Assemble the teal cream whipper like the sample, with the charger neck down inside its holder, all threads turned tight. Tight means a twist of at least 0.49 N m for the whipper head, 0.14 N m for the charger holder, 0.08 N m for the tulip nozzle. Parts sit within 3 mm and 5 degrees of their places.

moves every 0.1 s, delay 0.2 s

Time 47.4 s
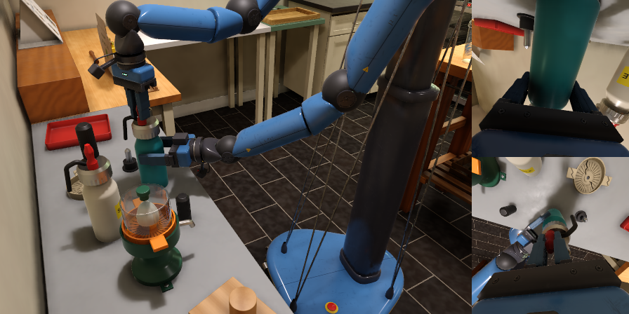C533 R440596454500600500421500562018e506545499 L438625460402509516484500401075e561575440

R500499500
hold
hold
hold
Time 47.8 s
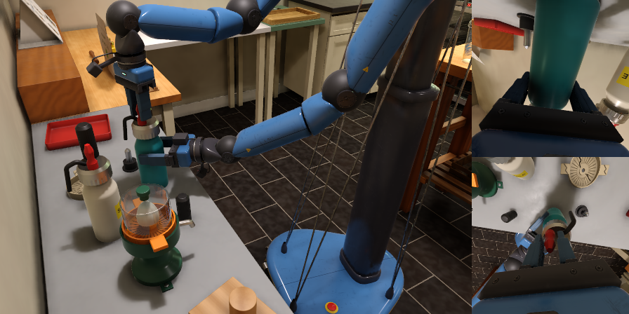C533 R441596454500600500427500568029e506546499 L438625460402509516484500401075e561575440

hold
R500500500500478500500
R500500500500455500500
R500500500500448500500
R500500500500448500500
R500500500500448500500
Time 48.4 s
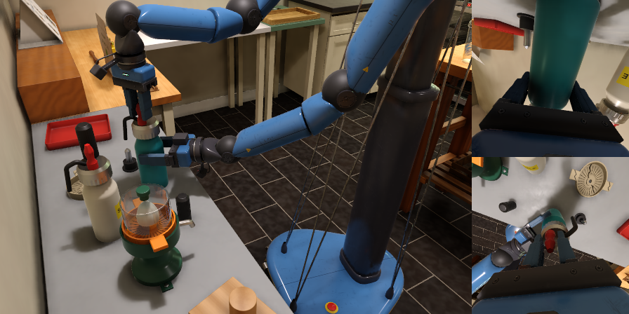C533 R441596454500600500409500541029e506545499 L437625460402509516484500401075e561575440

R500499500500447500500
R501499500500447500500
R501500500500448500500
R500500500500448500500
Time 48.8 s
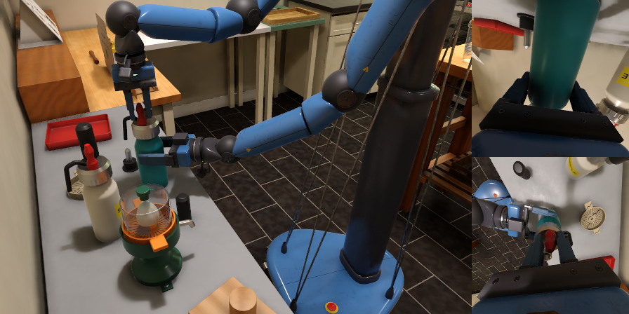C533 R440596454500600500407500463029e506545499 L438625460402509516484500401075e561575440

R500500500500447500500
R500500500500447500500
R500500500500448500500
R500499500500448500500
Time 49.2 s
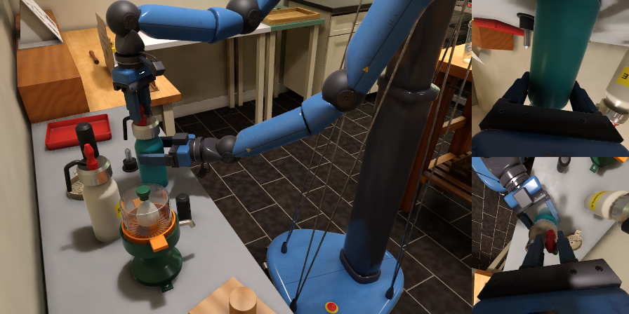C533 R441596454500600500462500407029e506546499 L437625460402509516484500401075e561575440

R500499500500448500500
R500500500500448500500
R500500501500447500500
R500500501501447500500
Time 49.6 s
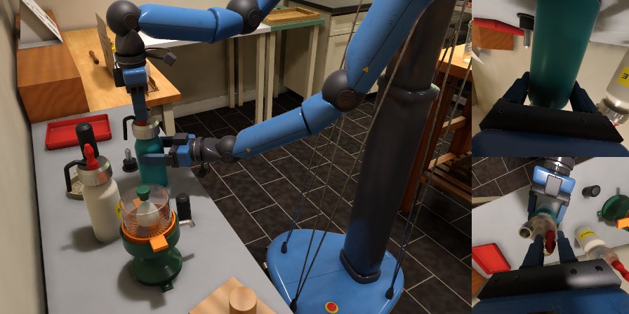C533 R441596454500600500540500408029e506546499 L437625460402509516484500401075e561575440

R500500500501448500500
R500499499500448500500
R500499500500447500500
R500500500500447500500
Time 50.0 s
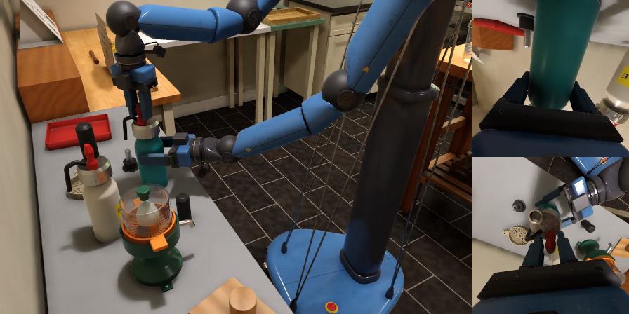C533 R440596454500600500597500474029e506545499 L437625460402509516484500401075e561575440

R500500500500451500500
R500500500500470500500
R501500500500490500500
hold
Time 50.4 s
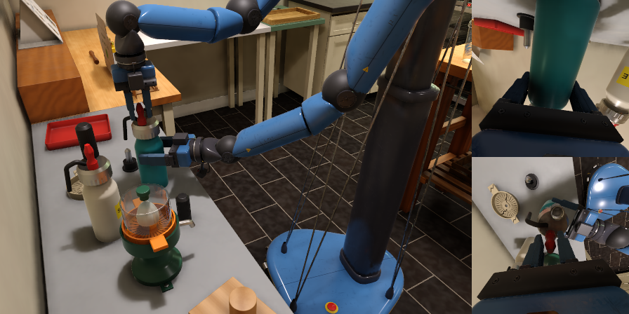C533 R440596454500600500591500541029e506545499 L438625460402509516484500401075e561575440

R500500500500500500471
hold
hold
hold
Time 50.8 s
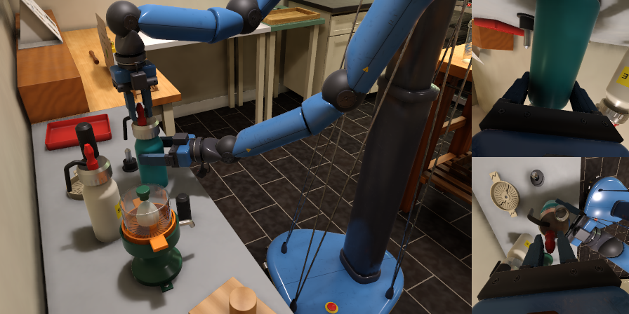C533 R441596454500600500587500550029e506546499 L437625460402509516484500401075e561575440

hold
hold
R500499500500504500500
R500499500500522500500
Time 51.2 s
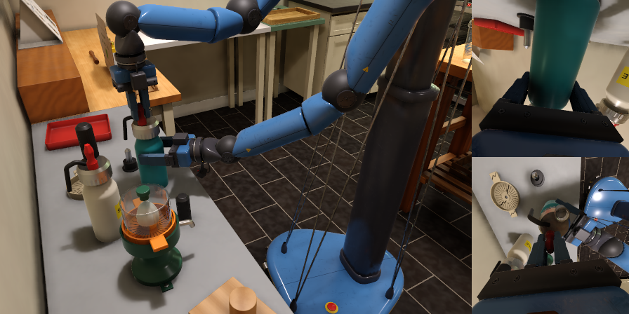C533 R440596454500600500587500549018e506545499 L438625460402509516484500401075e561575440

R500499500500541500500
R501499500500550500500
R501499500500552500500
R500499500500552500500
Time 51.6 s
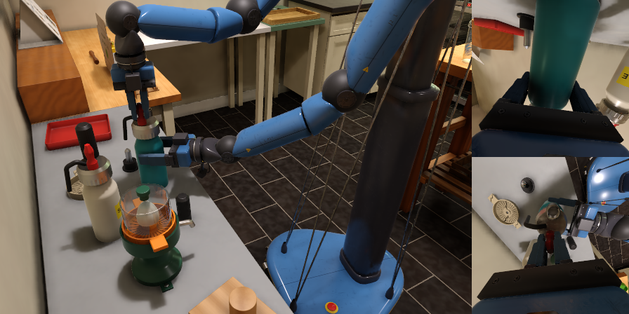C533 R440596454500600500600500509018e506545499 L437625460402509516484500401075e561575440

R500499500500552500500
R500499500500552500500
R500499500500552500500
R500499500500552500500
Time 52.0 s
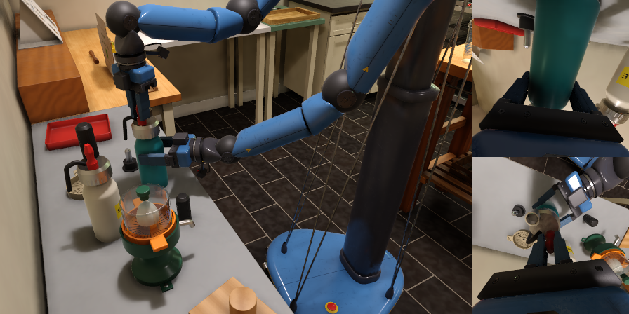C533 R441596454500600500576500435018e506545499 L437625460402509516484500401075e561575440

R500499500500552500500
R500499501500552500500
R500499501500552500500
R501499500500552500500
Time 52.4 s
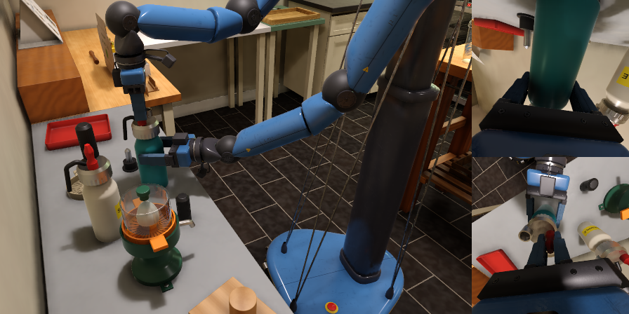C533 R440596454500600500508500400018e506545499 L437625460402509516484500401075e561575440

R501500500500552500500
R500500500500551500500
R500499500500551500500
R500499501500552500500
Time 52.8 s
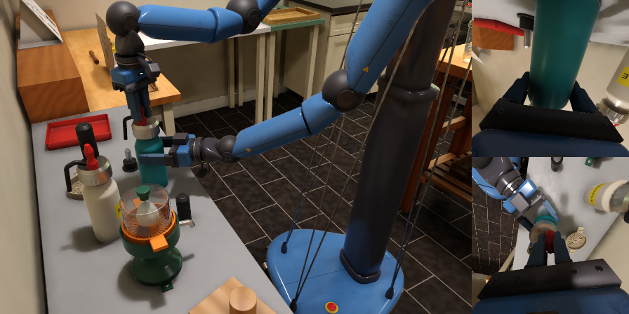C533 R441596454500600500435500424018e506546499 L438625460402509516484500401075e561575440

R500499501500552500500
R500499500500552500500
R501499500501552500500
R501499500501552500500
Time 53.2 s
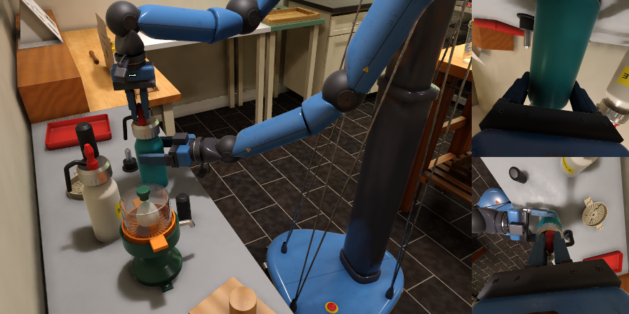C533 R440596454500600499400500503018e506546499 L437625460402509516484500401075e561575440

R500499500500549500511
R500499500500533500500
R500499501500516500500
R500499501500506500500
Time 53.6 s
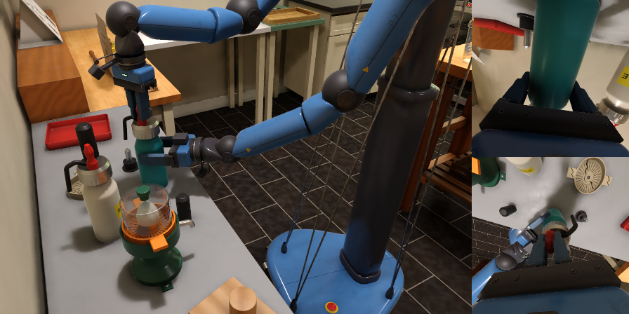C533 R440597454500600500421500562018e506546499 L437625460402509516484500401075e561575440

hold
hold
hold
hold
R501500500500477500500
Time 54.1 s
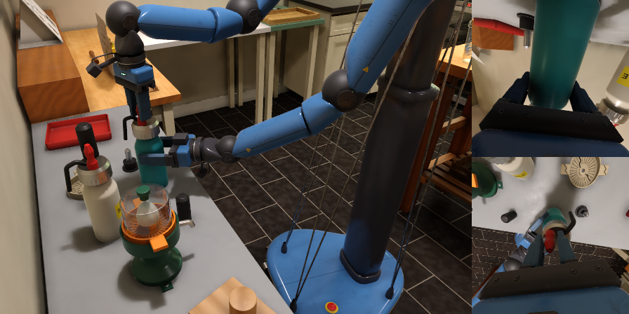C533 R440596454500600500427500568029e506545499 L437625460402509516484500401075e561575440

R501500500500455500500
R500500500500448500500
R500500500500448500500
R500500500500448500500
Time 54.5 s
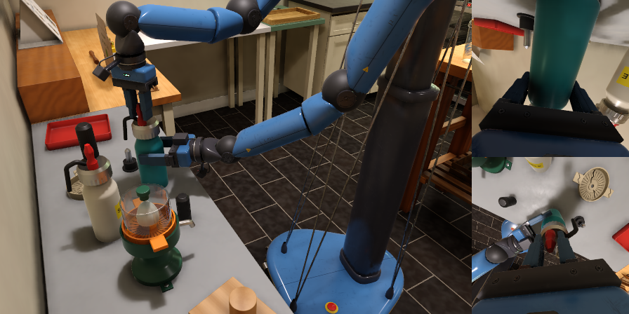C533 R441596454500600500405500531029e506546499 L438625460402509516484500401075e561575440

R500500500500447500500
R500499500500447500500
R500499500500448500500
R500500500500448500500
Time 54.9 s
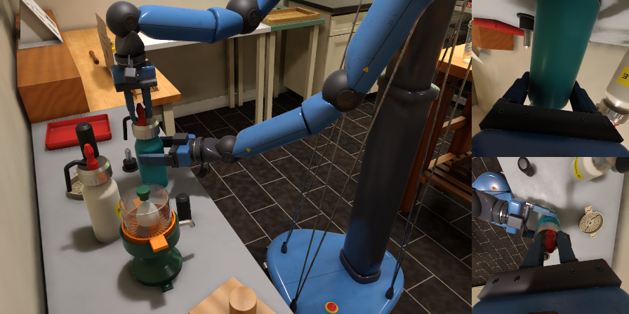C533 R440597454500600500411500453029e506546499 L437625460402509516484500401075e561575440

R500500500500447500500
R501500500500447500500
R501500500500448500500
R500500500500448500500
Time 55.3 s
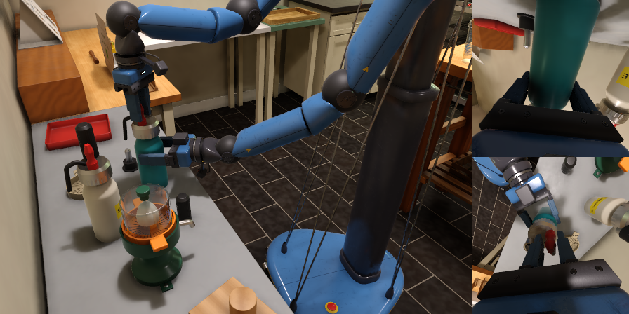C533 R440596454500600500472500404029e506546499 L438625460402509516484500401075e561575440

R500499500500448500500
R500499500500447500500
R500500500501447500500
R500500500501448500500
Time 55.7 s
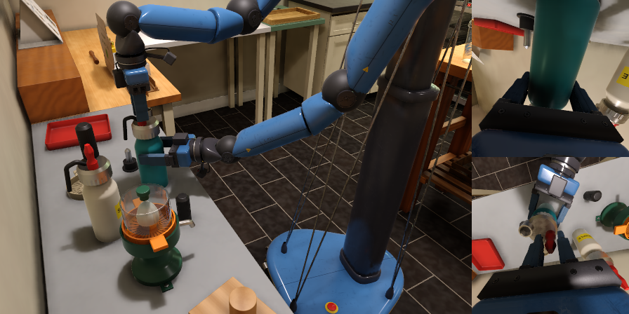C533 R441596454500600500549500413029e506546499 L437625460402509516484500401075e561575440

R500499500500448500500
R500500501500448500500
R500500501500447500500
R500500500500447500500
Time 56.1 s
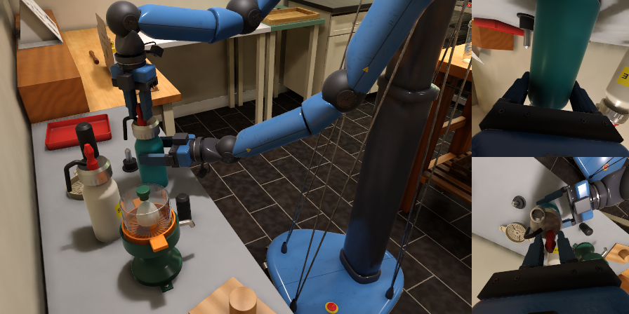C533 R441596454500600500597500474029e506546499 L437625460402509516484500401075e561575440

R500499500500451500500
R500500500500470500500
R500500500500490500500
hold
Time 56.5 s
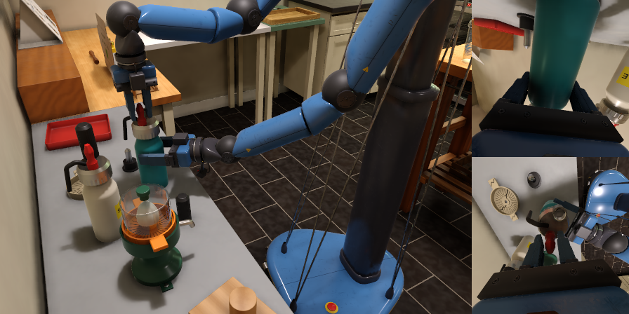C533 R441596454500600500589500546029e506546499 L437625460402509516484500401075e561575440

R500499500500500500485
hold
hold
hold
hold
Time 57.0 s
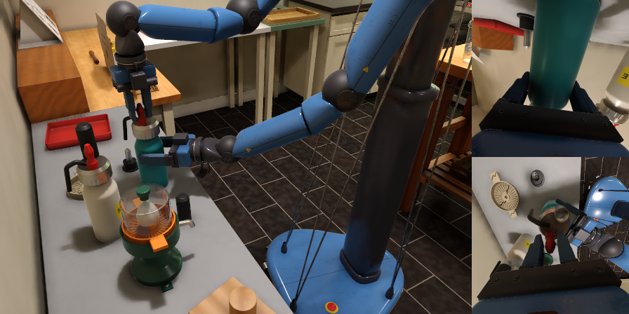C533 R440596454500600500587500549029e506546499 L437625460402509516484500401075e561575440

R501500500500500500492
R501500500500504500500
R501500500500523500500
R500500500500542500504
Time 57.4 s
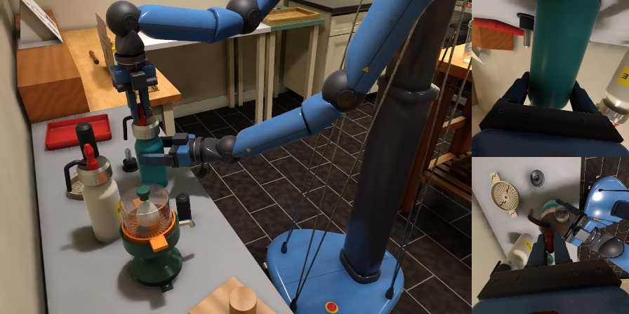C533 R440596454500600500587500549018e506546499 L438625460402509516484500401075e561575440

R500500500500551500500
R500500500500553500500
R500500500500553500500
R500500500500553500500
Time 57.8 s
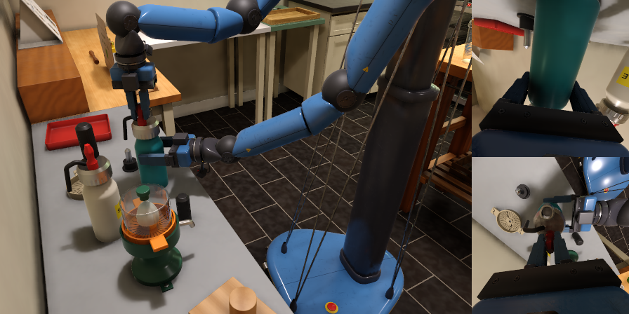C533 R441596454500600500599500488018e506546499 L437625460402509516484500401075e561575440

R500500500500553500500
R500500500500554500500
R500500500500554500500
R500500500500553500500
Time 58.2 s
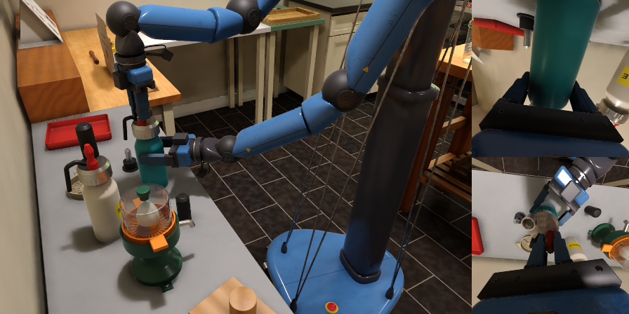C533 R441596454500600500551500414018e506546499 L437625460402509516484500401075e561575440

R500500500500553500500
R500500500500553500500
R500500501500553500500
R500500501500553500500
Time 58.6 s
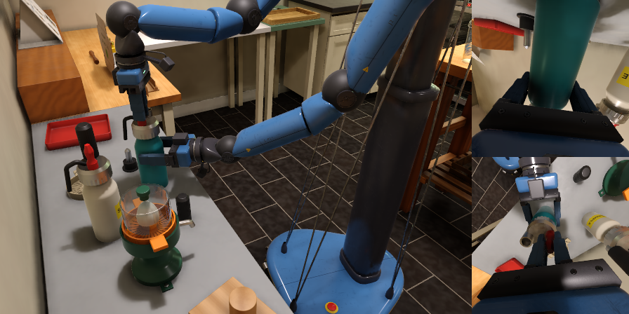C533 R441597454500600500482500402018e506546499 L437625460402509516484500401075e561575440

R500500501500554500500
R500500500501553500500
R500500500501553500500
R500500501500553500500
